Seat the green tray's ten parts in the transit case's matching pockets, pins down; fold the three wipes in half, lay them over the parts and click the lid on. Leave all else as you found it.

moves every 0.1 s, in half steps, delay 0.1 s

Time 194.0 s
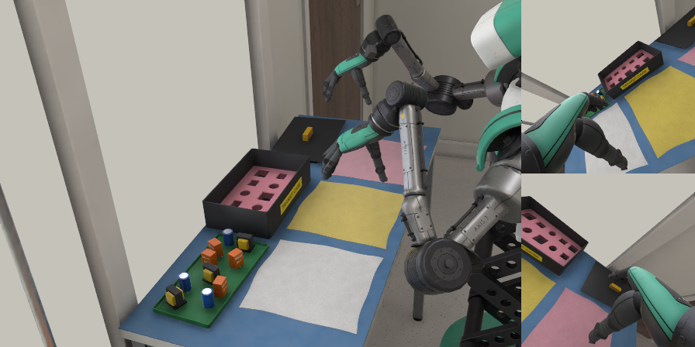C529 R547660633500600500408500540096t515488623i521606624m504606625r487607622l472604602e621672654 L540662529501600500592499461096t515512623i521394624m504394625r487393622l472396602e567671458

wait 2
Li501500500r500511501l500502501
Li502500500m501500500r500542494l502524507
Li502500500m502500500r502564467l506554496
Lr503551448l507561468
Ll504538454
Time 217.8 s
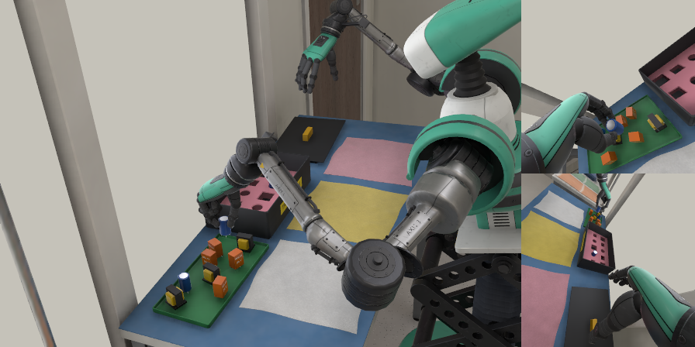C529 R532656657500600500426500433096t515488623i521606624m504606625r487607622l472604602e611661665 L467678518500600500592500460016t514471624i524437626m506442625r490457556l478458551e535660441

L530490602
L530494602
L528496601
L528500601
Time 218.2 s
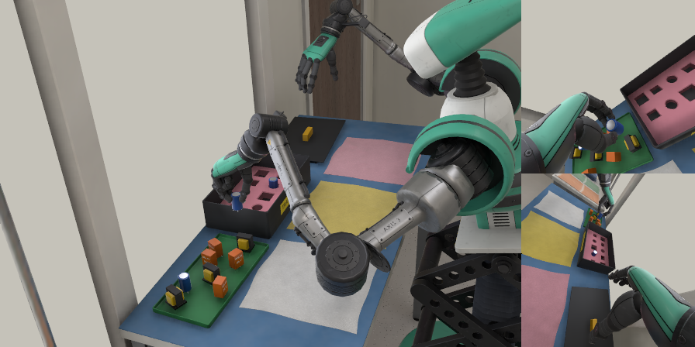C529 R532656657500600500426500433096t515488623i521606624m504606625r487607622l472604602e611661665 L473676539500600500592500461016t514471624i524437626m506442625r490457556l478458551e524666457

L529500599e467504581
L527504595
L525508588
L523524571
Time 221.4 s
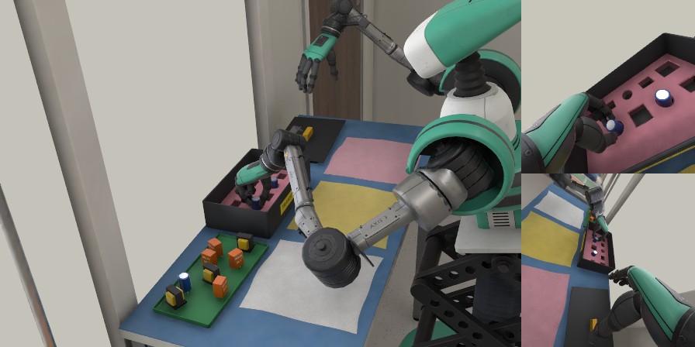C529 R532656657500600500426500433096t515488623i521606624m504606625r487607622l472604602e611660665 L481700569499600504592503461016t514471624i524437626m506442625r490457556l478458551e522678477

L500510500
hold
L500498500
hold
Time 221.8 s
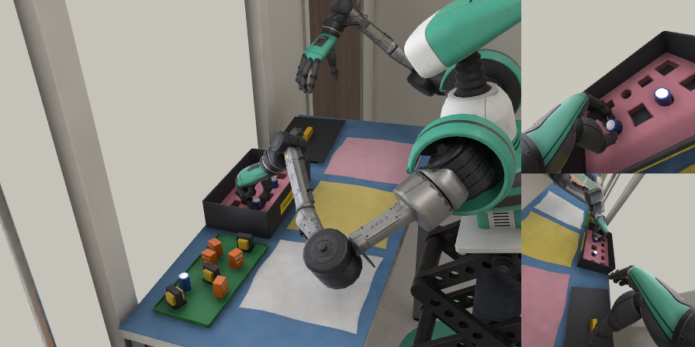C529 R532656657500600500426500433096t515488623i521606624m504606625r487607622l472604602e611660665 L482701569499600504592503461016t514470624i524437626m506442625r490457556l478458551e522678477

L500500500
hold
hold
hold
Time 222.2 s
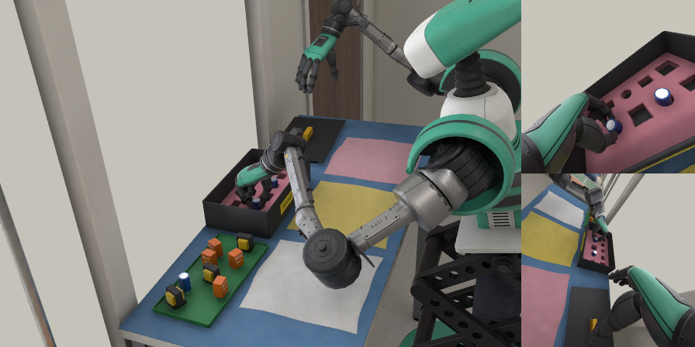C529 R532656657500600500426500433096t515488623i521606624m504606625r487607622l472604602e611661665 L482701569499600504592503461016t514470624i524437626m506442625r490457556l478458551e522678477

Lt501491498i498507498m500503499
Lt500497499i500502499m500501499
Lt500501500i500499500m500499500
Lt500501500i500499500m500498500
Lt500502500i500498500m500498500
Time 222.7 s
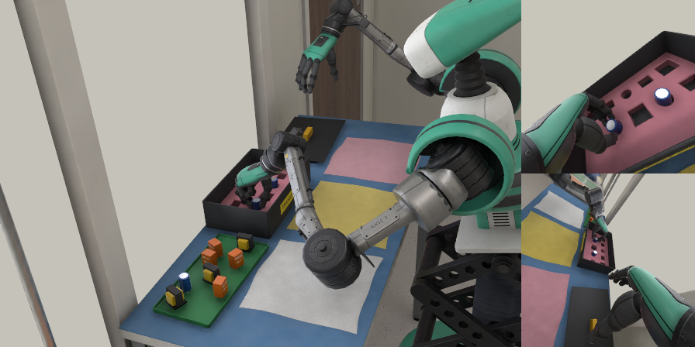C529 R532656657500600500426500433096t515488623i521606624m504606625r487607622l472604602e611661665 L482701569499600504592503461019t514472624i524436626m506441625r490457556l478458551e522678477

Lt500502500i500498500m500497500
Lt500506500i500494500m500492500r500501502l500501501
Lt501507500i500493500m500488500r500501504l500501503
Lt501504500l501502506
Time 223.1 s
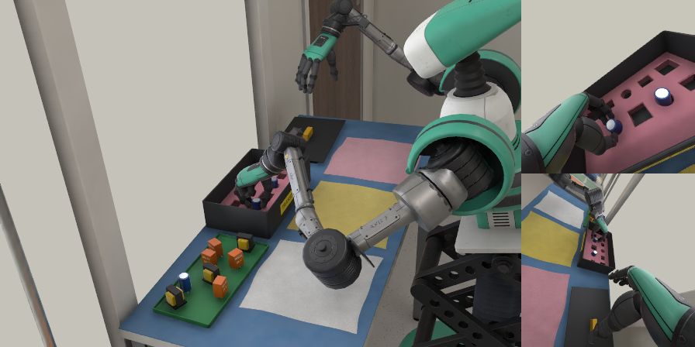C529 R532656657500600500426500433096t515488623i521606624m504606625r487607622l472604602e611661665 L482701569499600504592503461028t514476624i524431626m506435625r490458557l478459551e522678477

Lr500501506
Ll500500502
Lr500501505l500500502
Lr500500502
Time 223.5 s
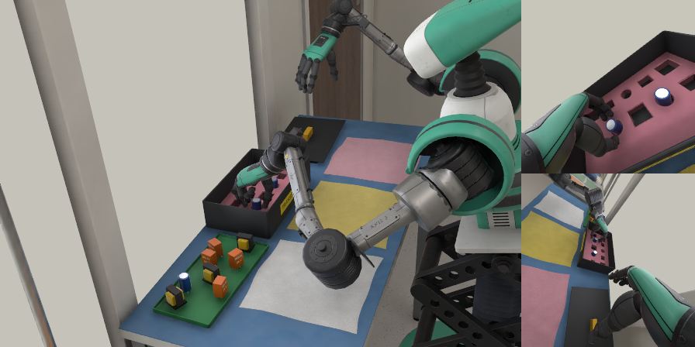C529 R532656657500600500426500433096t515488623i521606624m504606625r487607622l472604602e611661665 L482701569499600504592503461036t515479624i524427626m506427625r490459563l478460556e522678477

Lr500500502l501501503
Ll500500502
hold
Ll500500501
L500498500
L500490500
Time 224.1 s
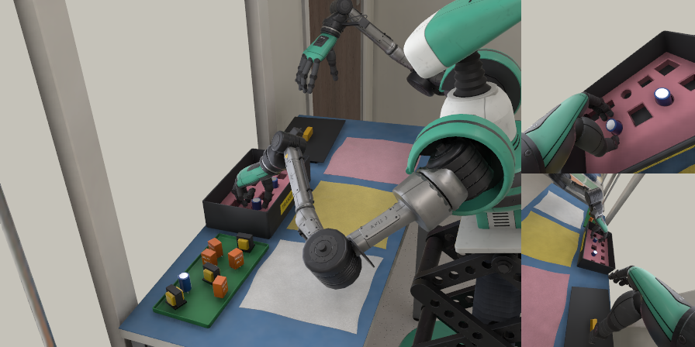C529 R532656657500600500426500433096t515488623i521606624m504606625r487607622l472604602e611661665 L482701569499600504592503461036t515479624i524427626m506427625r490459566l478461560e522678477

L500478500498500499500
L501458498
L500440497496502499500
L496430492493504499500
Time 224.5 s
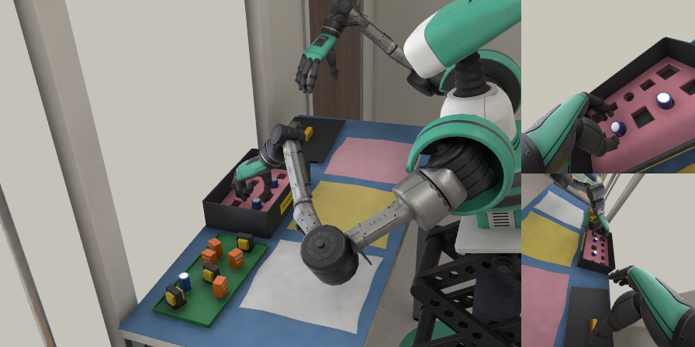C529 R532656657500600500426500433096t515488623i521606624m504606625r487607622l472604602e611661665 L481696569499600503592502461036t515479624i524427626m506427625r490459566l479461560e521677478

L489432484490508500500
L483444469490514503500
L480456461489518504500
L483472466492516504500
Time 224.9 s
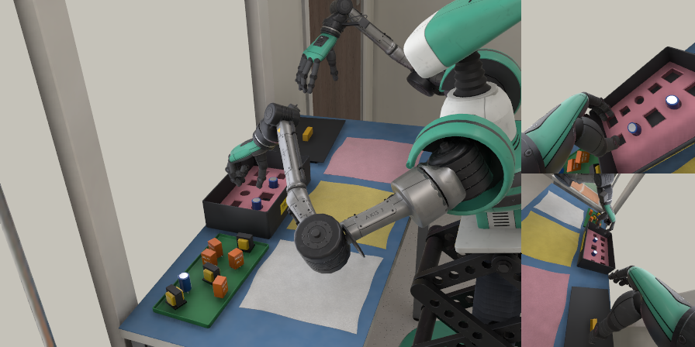C529 R532656657500600500426500433096t515488623i521606624m504606625r487607622l472604602e611660665 L479683564498600497589500454036t515479624i524427626m506427625r490459566l479461560e518671479

L487484477496510502500
hold
hold
hold
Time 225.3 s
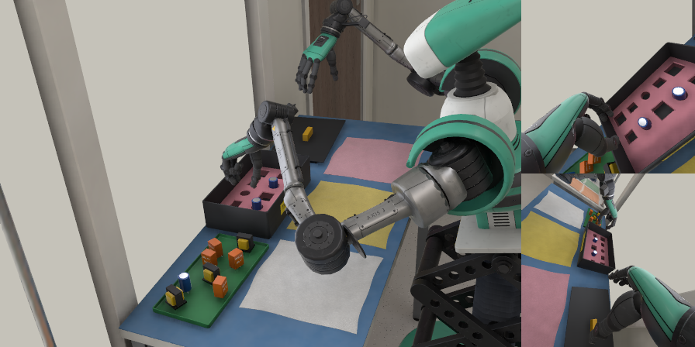C529 R532656657500600500426500433096t515488623i521606624m504606625r487607622l472604602e611661665 L477680560497600494586500449036t515479624i524427626m506427625r490459566l479461560e517668476

Li499500500
Lt500504501i499495501m500505497
Lt500515502i497483502m499520485
Lt500526501i494475500m499526469
Lt501525498i493476497m500522457
Lt500519497i494484496m501510469
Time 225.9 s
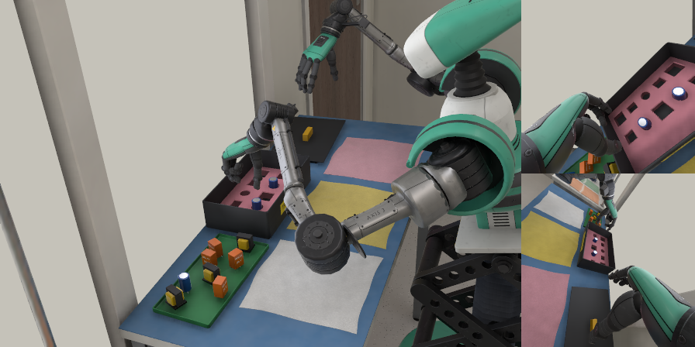C529 R532656657500600500426500433096t515488623i521606624m504606625r487607622l472604602e611661665 L477680561497600494586500449049t515493626i521411628m505447609r490459566l479461560e517668476

Lm501503484
Lm501501494
Lm500500496
L500500497t500496501i500503501m500499497
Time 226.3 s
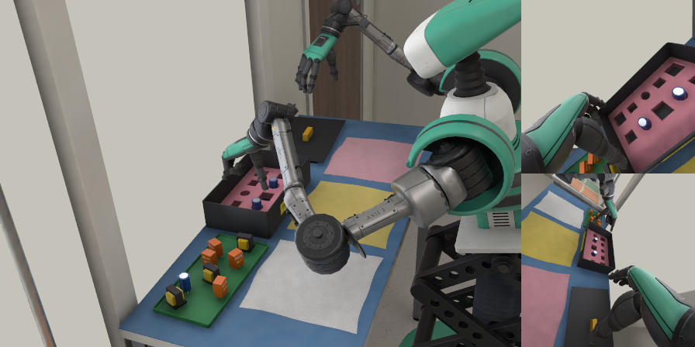C529 R532656657500600500426500433096t515488623i521606624m504606625r487607622l472604602e611661665 L477680561497600494586500449070t515511623i515395624m506457577r490459566l479461560e517668476

L498500493497502500500t500490501i500508501
L491500485497506500500t500485501i500511501
L484498472496510502500t500487500i500512500
L478498457496514505500t500489500i500513500
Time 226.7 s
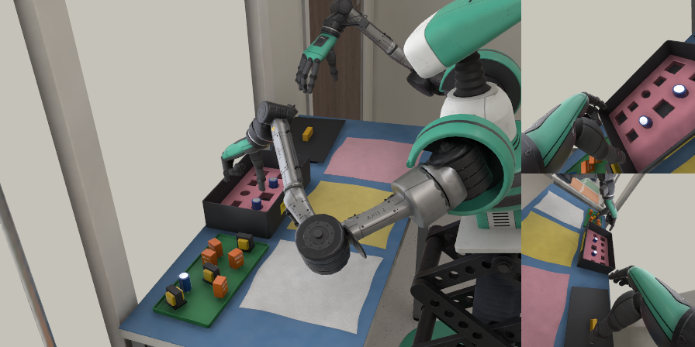C529 R532656657500600500426500433096t515488623i521606624m504606625r487607622l472604602e611661665 L476680559496600493585500447057t515502625i515403625m506456574r490459566l479461560e518668475

L472500448492516507500t500488500i500513500
L469500443492518507500t500486500i500513500e514484450
L467500441492518507500t500497500i500502500
L468500440492518507500t500494500i500506500m500500499r500500499l500500499
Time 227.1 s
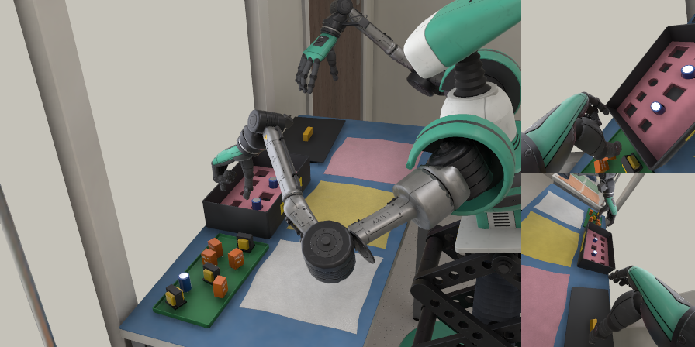C529 R532656657500600500426500433096t515488623i521606624m504606625r487607622l472604602e611661665 L470680549491599489578500438034t515487625i515419625m506456574r490459566l479461560e520666466

L470502441492518507500t500499500m500500501r500501500l501500500
L472504445494516505500t500497500m500500501
L476512453495514504500m500500501
L478520463495512504500t501493499i501507499m500500498r500500499l500500499
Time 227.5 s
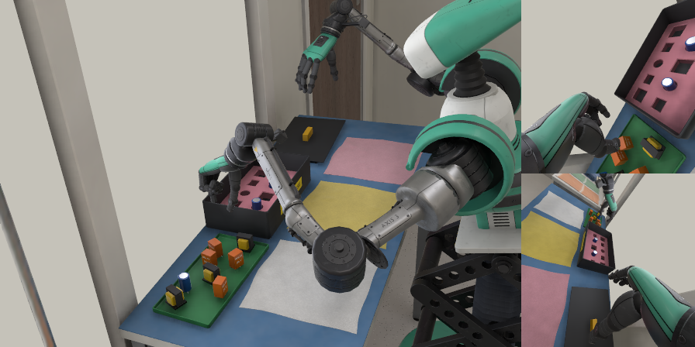C529 R532656657500600500426500433096t515488623i521606624m504606625r487607622l472604602e611661665 L463680537485598486570500428027t515483625i515425625m506456575r490460566l479461560e524664457

L484530472495510504500t500498500i499501500m500500499r499500500l499500500
L487534477498506503500t500496500i500504500
L492536481498506503500t500502500i499497500m500500501r500500501
L492530484i500498500l501500500
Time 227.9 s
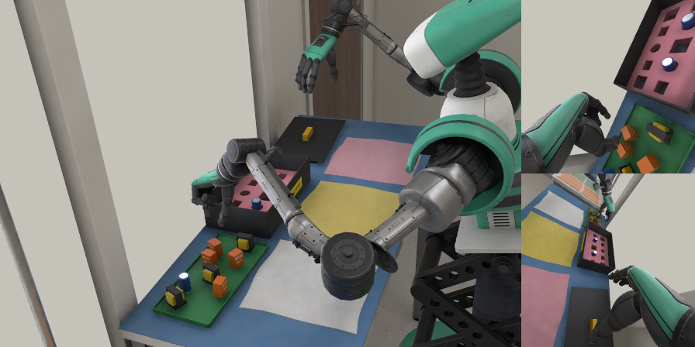C529 R532656657500600500426500433096t515488623i521606624m504606625r487607622l472604602e611661665 L460686531482597484564499424022t515479624i515427625m506457573r490460566l478461560e527664452

L496522489499504502500l501500500
L498514493
hold
hold
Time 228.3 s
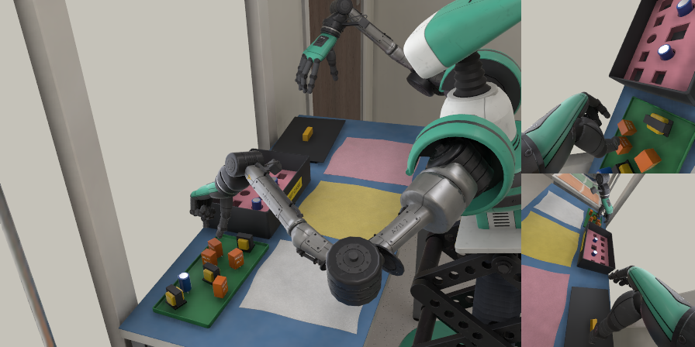C529 R532656657500600500426500433096t515488623i521606624m504606625r487607622l472604602e611661665 L458691528480597483562500422024t515480624i515426625m506457574r490460566l479461560e529665450

hold
hold
L500504500
L500510500
L500522500
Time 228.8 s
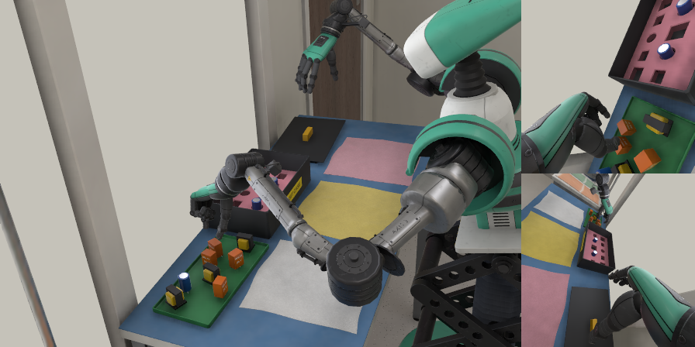C529 R532656657500600500426500433096t515488623i521606624m504606625r487607622l472604602e611661665 L458692528480597483562500422024t515481624i515426625m506457574r490460566l479461560e529665450

L500532503
L499538502
L500538500
L500528500502500501500
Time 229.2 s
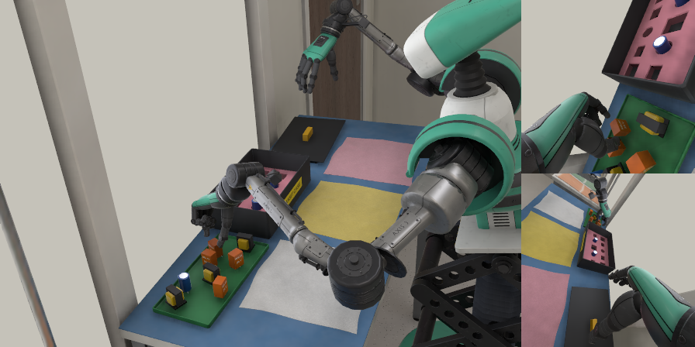C529 R532656657500600500426500433096t515488623i521606624m504606625r487607622l472604602e611661665 L458698528480597483562500422024t515481624i515426625m506457574r490460566l479461560e530666450

L500516500
L500506500
hold
hold
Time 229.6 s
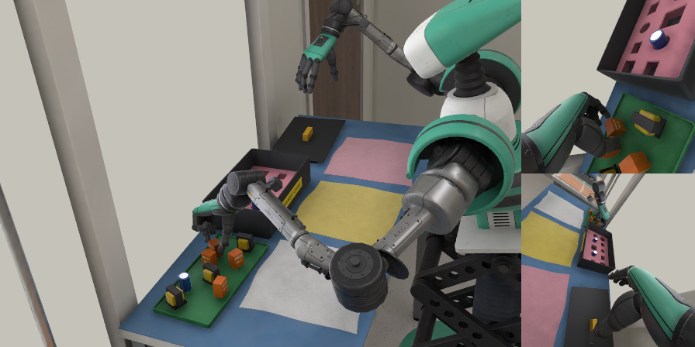C529 R532656657500600500426500433096t515488623i521606624m504606625r487607622l472604602e611661665 L458702528480597484562500422025t515481624i515426625m506457574r490460566l479461560e531667449

hold
Lt500495500i500504500
hold
Li500504500
Lt500496500i500504500
Li500504500
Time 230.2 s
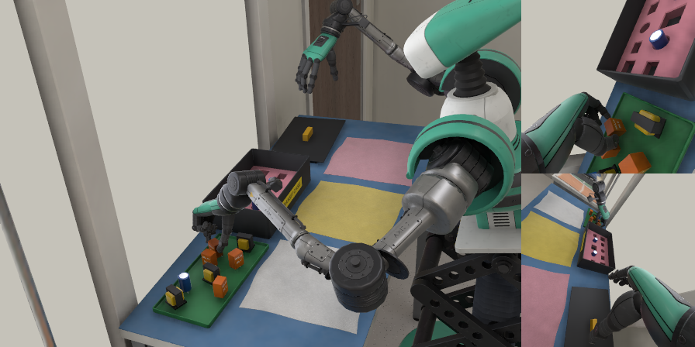C529 R532656657500600500426500433096t515488623i521606624m504606625r487607622l472604602e611661665 L458702528480597484562500422018t515476624i515429625m506457574r490460566l479461560e531667449

Lt500497500i500504500
Lt500497500i500504500
Lt500496500i499500500
Lt500498499i500503499
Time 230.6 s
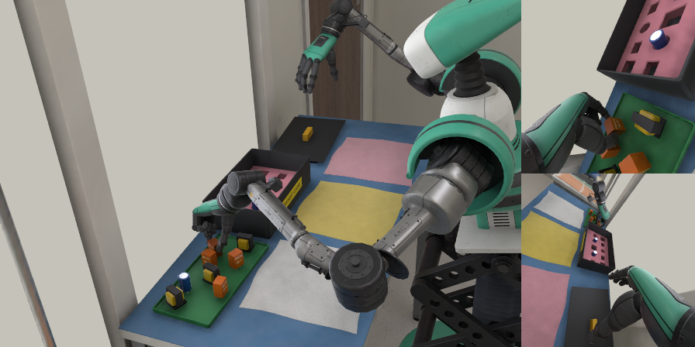C529 R532656657500600500426500433096t515488623i521606624m504606625r487607622l472604602e611661665 L458702528480597484562500422014t515473624i515433626m506457574r490460566l479461560e531667449

Lt500493498i501508498m500500498r500499498l500500498
Lt501488497i502514496m500500497r500500497
Lt501487497m500500497l501500497
Lt501487497i502513497m500500497r500500497
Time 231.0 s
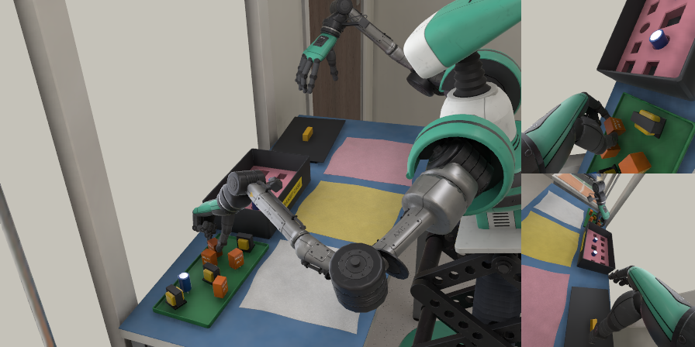C529 R532656657500600500426500433096t515488623i521606624m504606625r487607622l472604602e611661665 L458702528480597484562500422012t515472624i515434625m506456572r490460564l479461558e531667449

Lm500500497r500500497l501499497
Lm500500497r500500497
Li501513496m500500497r500500497l500500498
Lm500500497r500500497l500500498
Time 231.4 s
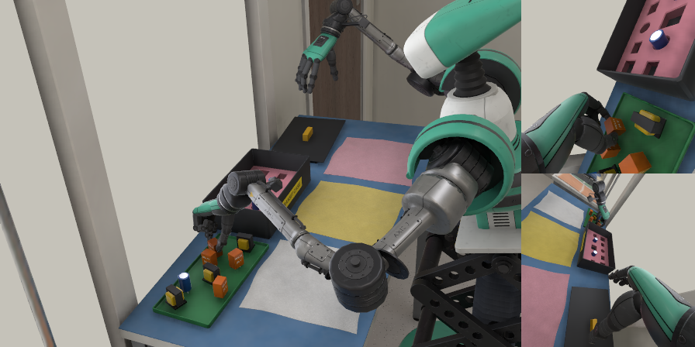C529 R532656657500600500426500433096t515488623i521606624m504606625r487607622l472604602e611661665 L458702528480597484562500422012t515472624i516434625m506456568r491460561l479460555e531667449

L500496500
L500490500m500500497r500499498l500499498
L500476500
L503458500
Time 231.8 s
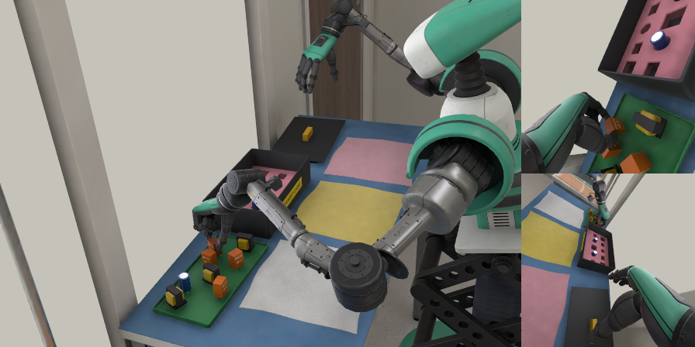C529 R532656657500600500426500433096t515488623i521606624m504606625r487607622l472604602e611661665 L458701528480597484562500422012t515472624i515434625m506456565r491460558l479460552e531667449

L503444502t501486496m500499498r499499499l500499499
L504436508500504500500
L507436521500510500500
L512436537498516499500r500499499l500499499
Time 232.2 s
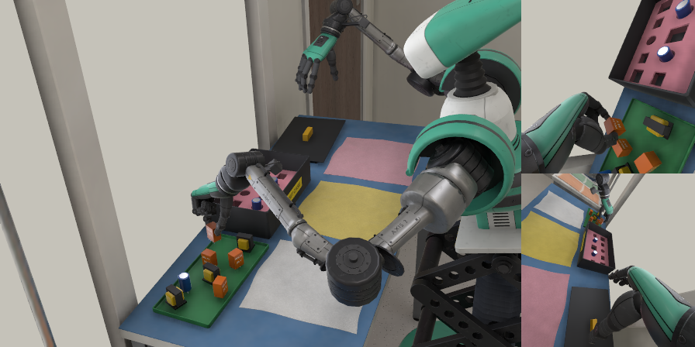C529 R532656657500600500426500433096t515488623i521606624m504606625r487607622l472604602e611661665 L458689529479597485561501421012t515472624i515434625m506455563r490459557l478459551e529665450

L517442554498520499500e470488538
L519452563498526499500
L521466567500530500500
L523482571500532500500
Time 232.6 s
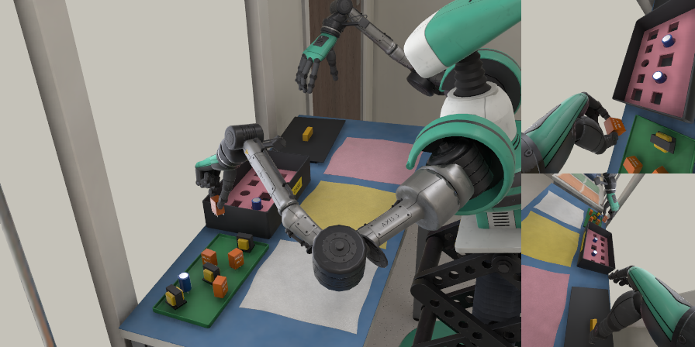C529 R532656657500600500426500433096t515488623i521606624m504606625r487607622l472604602e611660665 L462678541477597487547499412012t515472624i515434625m506455563r490458556l478458551e523663458

L523492574500532500500
L525496575500534500500
L525498575502534501500
L525500575502534501500
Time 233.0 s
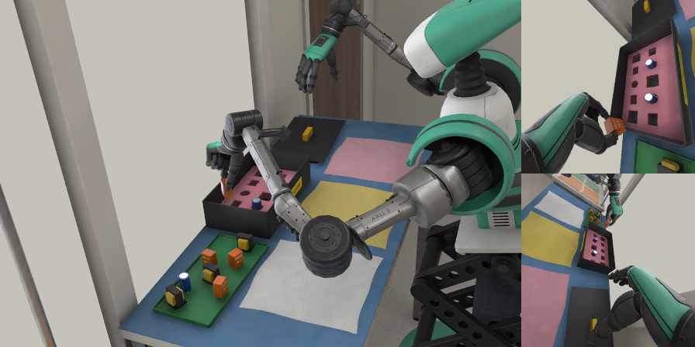C529 R532656657500600500426500433096t515488623i521606624m504606625r487607622l472604602e611660665 L467677556475597493525499403012t515472624i515434625m506455563r490458556l478458551e519664468

L523498574500534500500
L523498574500534500500
L525500575500534500500
L525500575500534500500
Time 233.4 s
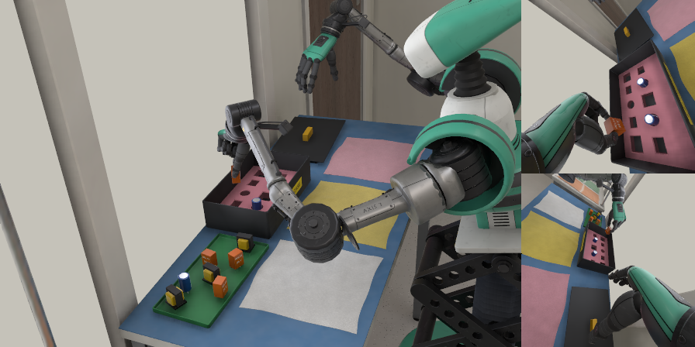C529 R532656657500600500426500433096t515488623i521606624m504606625r487607622l472604602e611660665 L471677572474597499501499400012t515472624i515434625m506455563r490458556l478458551e515664480

L522498576500534500500
L522498576502534501500
L523500574502532501500
L523504571500530500500
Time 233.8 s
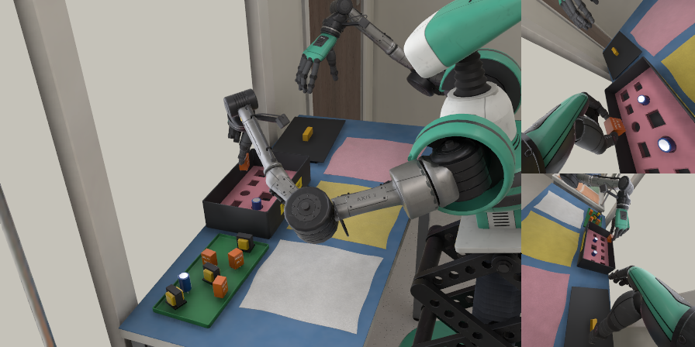C529 R532656657500600500426500433096t515488623i521606624m504606625r487607622l472604602e611660665 L476677588475597506476500403012t515472624i515434625m506455563r490458556l478458551e514663494

L519512560500526500500
L515526549500518500500
L508540532502510501500e505508519
L504550518e505516504
